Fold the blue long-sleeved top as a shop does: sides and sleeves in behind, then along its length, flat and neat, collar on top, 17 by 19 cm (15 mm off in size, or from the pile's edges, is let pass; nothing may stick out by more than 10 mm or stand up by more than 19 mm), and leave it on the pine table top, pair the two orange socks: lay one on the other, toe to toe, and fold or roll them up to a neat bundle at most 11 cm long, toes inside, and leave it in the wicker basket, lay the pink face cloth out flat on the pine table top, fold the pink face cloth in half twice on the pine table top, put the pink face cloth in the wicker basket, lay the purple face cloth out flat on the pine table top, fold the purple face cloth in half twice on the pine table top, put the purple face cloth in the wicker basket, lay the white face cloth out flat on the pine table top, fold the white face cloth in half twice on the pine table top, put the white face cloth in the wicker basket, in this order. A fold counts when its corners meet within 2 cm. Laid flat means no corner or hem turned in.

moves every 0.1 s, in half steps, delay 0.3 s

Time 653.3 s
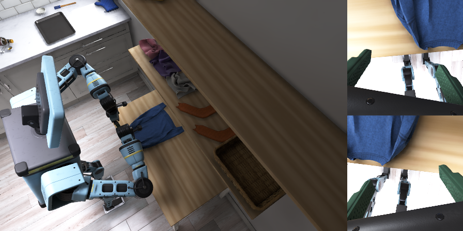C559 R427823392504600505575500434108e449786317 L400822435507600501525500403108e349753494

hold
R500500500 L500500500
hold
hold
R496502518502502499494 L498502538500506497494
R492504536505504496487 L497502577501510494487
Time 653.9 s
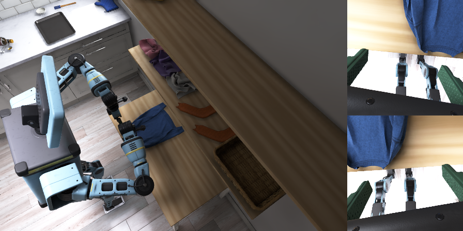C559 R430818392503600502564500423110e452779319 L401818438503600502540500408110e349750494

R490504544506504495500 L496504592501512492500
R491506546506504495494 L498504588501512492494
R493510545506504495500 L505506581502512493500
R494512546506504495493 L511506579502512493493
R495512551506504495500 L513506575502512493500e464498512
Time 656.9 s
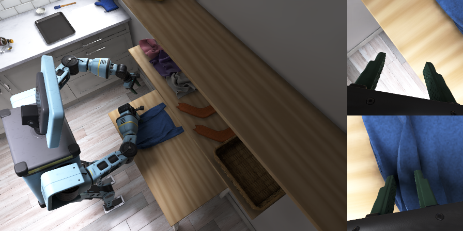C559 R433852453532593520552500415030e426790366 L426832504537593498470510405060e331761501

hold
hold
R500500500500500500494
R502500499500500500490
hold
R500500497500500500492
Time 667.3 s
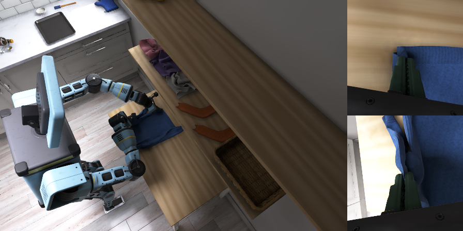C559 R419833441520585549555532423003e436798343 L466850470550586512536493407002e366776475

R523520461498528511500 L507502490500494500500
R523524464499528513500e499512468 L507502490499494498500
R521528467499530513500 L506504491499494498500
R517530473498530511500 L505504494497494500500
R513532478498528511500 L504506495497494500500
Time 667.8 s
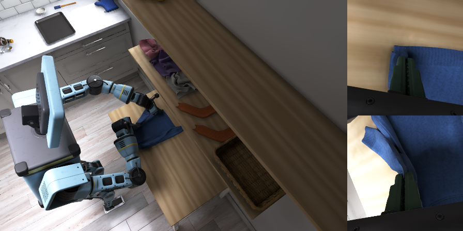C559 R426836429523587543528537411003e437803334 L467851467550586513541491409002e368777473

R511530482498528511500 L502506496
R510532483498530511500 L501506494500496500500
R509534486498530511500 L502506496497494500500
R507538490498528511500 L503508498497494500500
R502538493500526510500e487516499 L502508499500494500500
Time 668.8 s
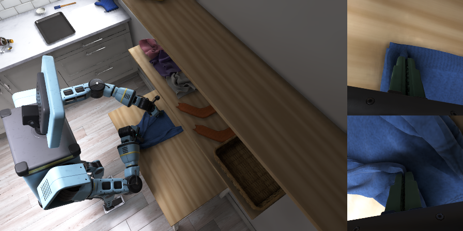C559 R432853419523593529473535410003e431812328 L469854464549586516549488414002e371779469

R500500500500500500517 L502500499500500500518
L502500496
R500500500500500500505 L502502496500500500504
R500498500 L502504496
R500494500500500500505 L502506496
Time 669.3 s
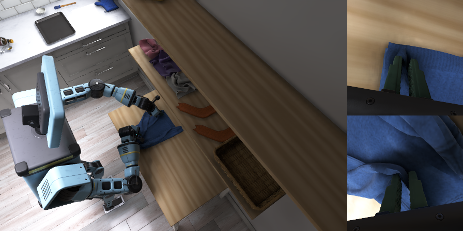C559 R432853419523593529472535411020e430812328 L469853464549586516549488414019e371779468

R500492500 L502508496
R500488500500500500505 L502506496500500500507
R499480498 L500490497
R499470498500500500505 L499474498500500500504
R498462497 L496460498
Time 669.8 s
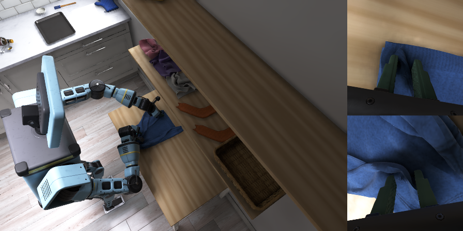C559 R432852419523593529472535411030e431812328 L470854463549586516549488414023e371780467

R496458495499498498508 L493454498500500500507e494466522
R497462492494484499500 L486460498499504506500
R497466490489472498508 L476466498499510513507
R497472485486466498500 L460474497500512517500
R494472482488464497508 L450474499500512517507
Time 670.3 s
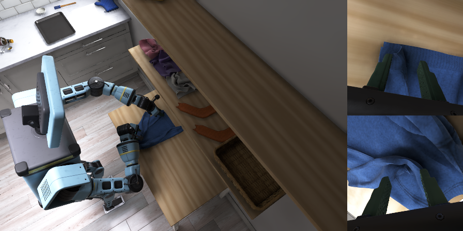C559 R431843418523593529473535410048e432810329 L469847463549586516549488414041e370775471

R495472479488464497500e525470497 L438476500499514516500
R493472478486466498508e526468498 L430478502501514514507
R495474476486466498500 L427478501502512516500
R495476476486466498508 L426478500500512517508
R496476478486466498500 L427476499499512516500e465470533
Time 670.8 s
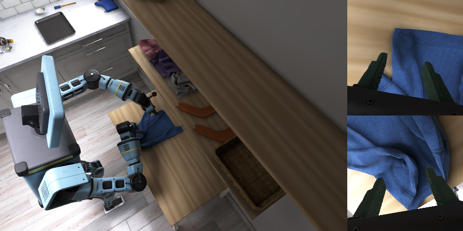C559 R430834414517595525503525403064e438802328 L458839462539592511540494409055e365768479

R496478478488466497508 L429478497499512516510
R496478478489468498500 L433476497499512516500
R495478479488470501507e519468496 L435476493497512517510
R496478481490472503500e524454495 L437474492496512515500
R494480482490472503508e522452493 L434476491498510514509
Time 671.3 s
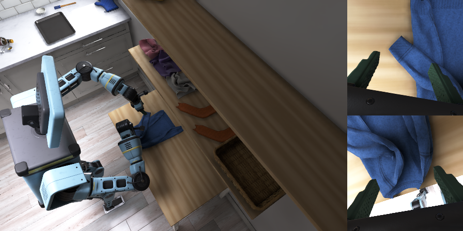C559 R429827408513598517535512407088e443795327 L438832462527596508529499404080e354761490

R496480481491472501500e516464495 L433476490498510514500
R496480481492474503507e512476496 L435476488496510515510
R496482481491472504500e514470495 L433474487496512515500
R497484482490474503500e515460497 L437474489498510514500
R497490490494484502500e509472499 L460486492499506508500
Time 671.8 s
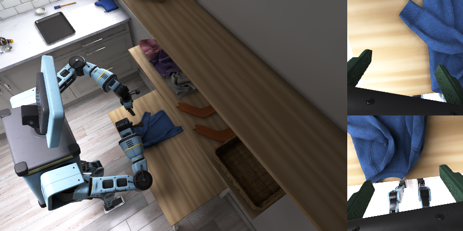C559 R428822402508599511560504420103e449785326 L419826460514599503519501402099e345756495

hold
hold
hold
hold
hold
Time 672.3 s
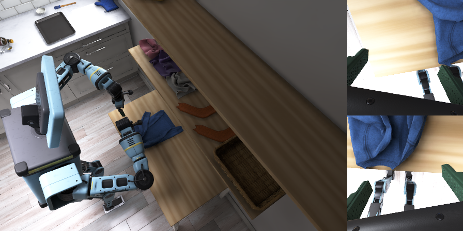C559 R427818399504600506573501432110e451778325 L407821457506600501511500401109e339753498

L535520517500510493483
L570542531499518486465
L579550534500520483500
L574548530499522481468e521526487
L566550526500522480500
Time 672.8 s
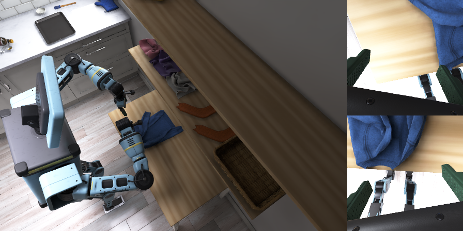C559 R427818399504600506573501431110e451778325 L410823458508600501508500400104e340754498

L563550521501518482487
L561552515498516484500
L563552511498514484490
L556552506499512486500
L547550503498510487494
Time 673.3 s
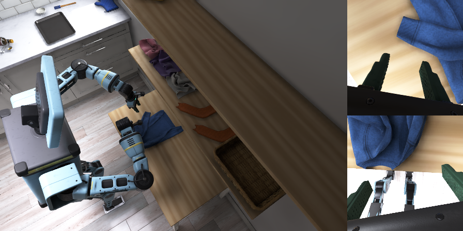C559 R427818399504600506573501431110e451778325 L431838467525597497488500401048e346763494

L533542501498510487500
L517536500499508491500
L507530500e505514494
L503526500500500497500e504508495
L501520502
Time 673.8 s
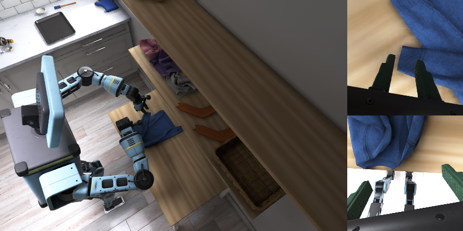C559 R427818399504600506573501431110e451778325 L443851468535593492477500403032e352773489

L500514500
L499512498
hold
hold
L499506498500500500494
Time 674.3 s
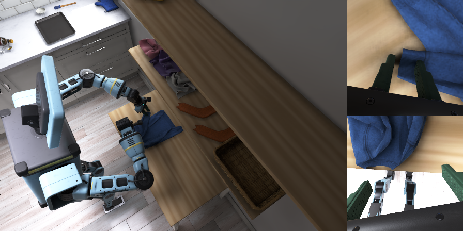C559 R427818399504600506573501431110e451778325 L444856468537593491477500403032e353776487

L498506497500500500487
L498506494
L498506497501500502494
L496506495
L496506495500500500495
L496506495
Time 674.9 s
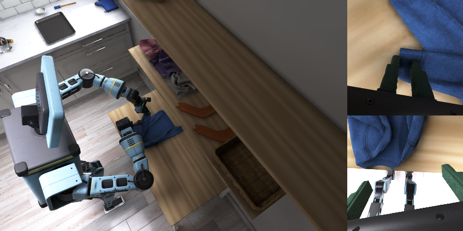C559 R427818399504600506573501431110e451778325 L444856467537592491477500403019e353777487

L496506495501500502495
L497506492
hold
L498506497
L498506497
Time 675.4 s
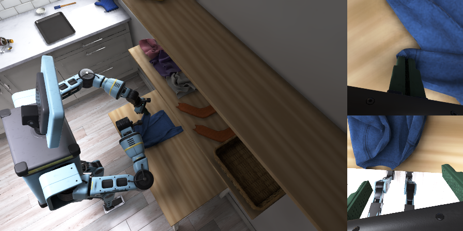C559 R427818399504600506573501431110e451778325 L443856466537592491477500403002e353777487

hold
hold
L500486493502506499500
L502466489502510496500
L508454487504512495500
L508458484505514496500
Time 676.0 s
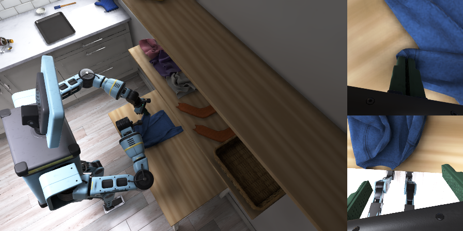C559 R427818399504600506573501431110e451778325 L443856465537593491476500403002e353777487

L513466481506516495500
L519472479510520493500
L524474475514524492500e520480490
L529476472515526494500e528480484
L538478467517528493500e533486478
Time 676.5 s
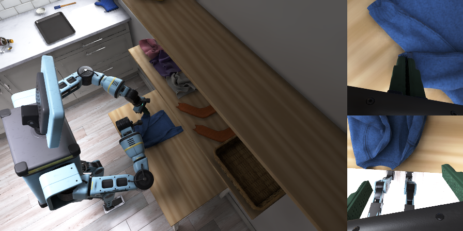C559 R427818399504600506573501431110e451778325 L445845461540591491463507407002e353772489

L542482467517528493500e536490474
L542484467516526491500e534492472
L541490468516526491500
L541498468517528493500
L542502467519526491500
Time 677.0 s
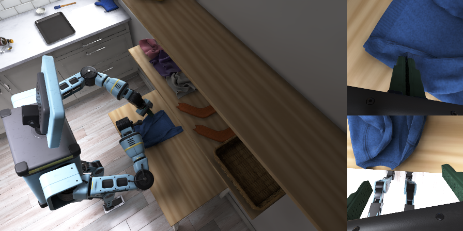C559 R427818399504600506573501431110e451778325 L455839452545589494442523422002e361768484

L544510468519526491500
L546514469519526491500
L543518471519526491500
L540520473520526490500
L533522484520524490500
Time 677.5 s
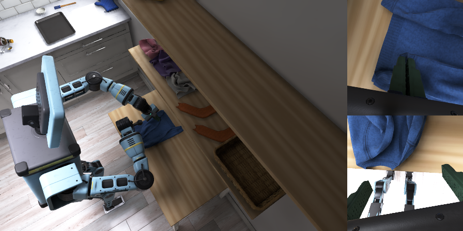C559 R427818399504600506573501431110e451778325 L466839444550587496429538441002e370768474

L524522492517522493500
L518524501512514496500
L512528506508506497500
L506534508505504496500
L504534509505504496500e504514485
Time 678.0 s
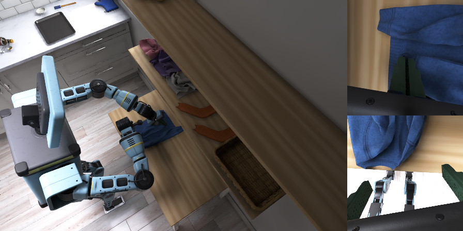C559 R427818399504600506573501431110e451778325 L476846438556583499421553469002e376773463

L503520508e503506488
Le502502496
L498502501
hold
hold
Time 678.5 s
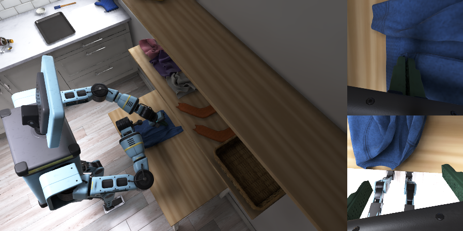C559 R427818399504600506573501431110e451778325 L478853440558582501422556474002e377777459

L506498501500500500510
L508498501501500502520
L506496501
L504492502500500500508
R500500497 L500478503
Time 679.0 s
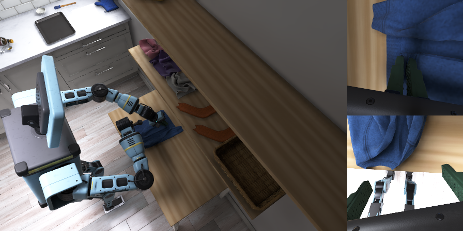C559 R427818399504600506573501431110e451778325 L478853441558582501421556474014e378777459

R504500495 L495466504500500500507
R504500492 L491456504
R506500491 L487454502498498501506
R506500491 L484462505494486505500
R507500492 L478470504487474509505
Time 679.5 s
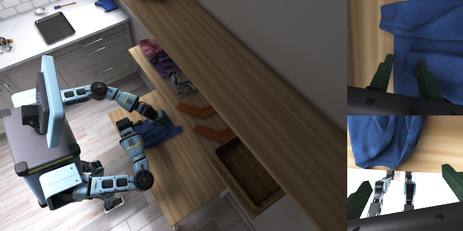C559 R427818398504600506573501431110e451778324 L478847441557582501421556474036e377774460

R507500492 L471476501484470512500
R509500491 L466480500484468512506e491476519
R509500491 L459482498484468512500
R510500493 L458482496484470512506
R510500493 L453484497484470512500
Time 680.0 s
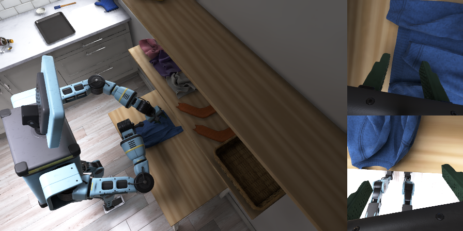C559 R429818396504600506573501431110e452778322 L472838442551586503425547454053e375768467

R511500492 L452484495484468512505
R511500492 L449486495485468513500
R511500492 L449486495485470513506
R510500490 L449484495484470512500
R510500490 L449484495485468511508e482484523
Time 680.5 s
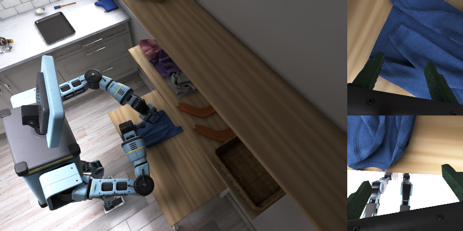C559 R432818394504600506573501431110e452778318 L460833441541591504437532429064e371763474

R510500490 L449484495488468511500
R510500490 L450484497493470510508
R510500490 L450484497494470512500
R510500490 L449484498494470512508
R512500489 L448484496494470509500
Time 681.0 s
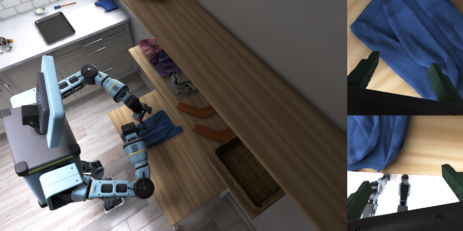C559 R435818391504600506573501431110e452777315 L446829440530595502459515410078e366760480

R511500487 L445486496494468509508
R511500487 L444486494494468512500e483486515
R511500487 L444484494494470512508e482484516
R512500486 L441484494494470512500e480488517
R511502487 L444488494494472509500
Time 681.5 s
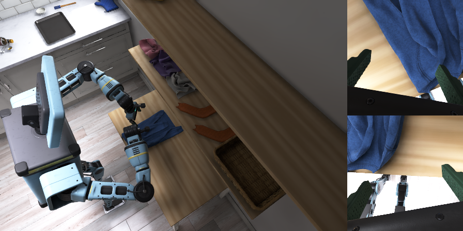C559 R438818388504600506573501431110e452777311 L430824439519598503489505401102e361757485

L468492496496482505500
R502500499 L490498500
hold
hold
R531500488502494496493 L516504481500494497492
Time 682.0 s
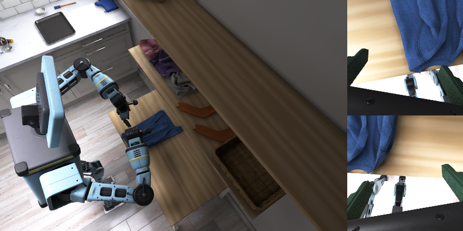C559 R440818385504600506573501431110e452777307 L418821437511599502512501401110e356754489

R562502477504486495485 L530508463500488493485
R574504473505482496500 L537512456500486490500
R571506475506482495493 L537512458500486490492
R570506481505484494500 L537514463500486490500
R569506487505484494492 L537516463500486490492e532508466
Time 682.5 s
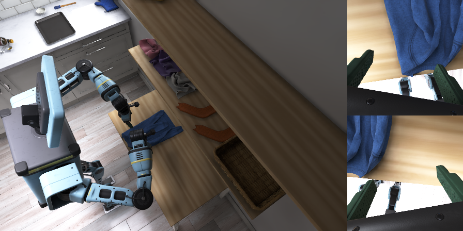C559 R449819382506600508577500437095e452776303 L422822432514599503518500402095e359756486

R569508489505482494500 L538518465500486490500e531508465
R569510492505482494495 L540516466499486488489e528512467
R568512498507482492500 L540520466499486488500
R567514503510480490495e500496493 L539522469500486490489
R568518505512478489500 L540524471500488490500
